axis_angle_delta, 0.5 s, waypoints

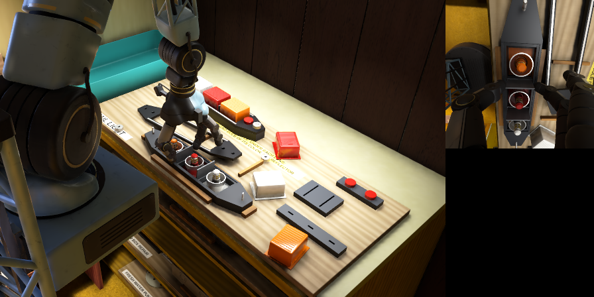R 507 148 70, 4 3 -100, 99 -12 4, 56, tips 0 -40 176, 30 94 177, 0 39 178, -30 94 176. Base. Camera -221 -559 827, 63 50 -60, 64 -76 4

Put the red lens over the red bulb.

position: 0.0 0.0 1.0; gripper: 6.6; thumb: 0.0 -0.7 0.0; index: 0.0 2.6 -1.6; middle: 0.0 0.4 0.0; ring: 0.0 2.4 -1.4
base: 0.0 0.0 0.0
